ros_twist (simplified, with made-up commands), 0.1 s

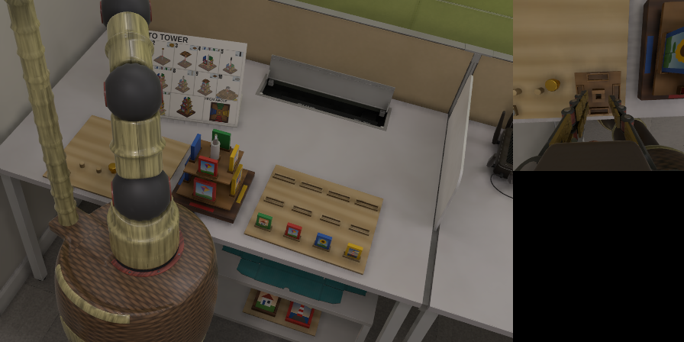R 336 315 74, 0 -1 -100, 29 -96 1, 43. Base. Camera -556 -586 1454, 60 33 -73, 56 -82 9

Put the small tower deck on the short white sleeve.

twist: {linear: {x: -0.002, y: -0.001, z: -0.040}, angular: {x: 0.00, y: 0.00, z: 0.00}}
gripper: {position: 0.043}
cmd_vel: {linear: {x: 0.000, y: 0.000}, angular: {z: 0.00}}
